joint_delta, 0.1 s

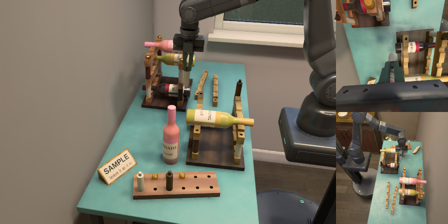R joints -3 31 79 0 69 -89, 566 -39 281, 1 0 -100, -100 -4 -1, 9. Torso joints 485. Base. Camera 452 985 757, 15 -82 -55, -98 -19 1

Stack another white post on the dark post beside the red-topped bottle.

R536453552498498465491 B500500500
